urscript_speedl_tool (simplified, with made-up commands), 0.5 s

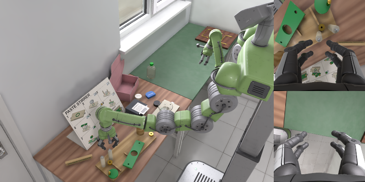R 500 1005 1490, -7 94 33, 28 -30 91, 66, tips 19 -41 147, 18 41 147, -18 41 147, -18 -41 146. L -161 1135 812, 0 100 0, -95 0 -30, 36, tips 18 26 147, 18 -26 147, -18 -26 146, -18 26 146. Base. Camera 1275, 0 67 75, 100 0 0

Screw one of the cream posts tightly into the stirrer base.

right: speedl(in_tool([0.000, 0.000, 0.000, 0.00, 0.00, 0.00]), a=5)
right: rq_move(121)
right: set_thumb([0.000, 0.000, 0.000])
right: set_index([0.000, 0.000, 0.000])
right: set_middle([0.000, 0.000, 0.000])
right: set_ring([0.000, 0.000, 0.000])
left: speedl(in_tool([-0.002, -0.010, 0.058, 0.01, 0.01, 0.47]), a=5)
left: rq_move(182)
left: set_thumb([0.000, 0.000, 0.000])
left: set_index([0.000, 0.000, 0.000])
left: set_middle([0.000, 0.000, 0.000])
left: set_ring([0.000, 0.000, 0.000])
set_base([0.000, 0.000, 0.000])
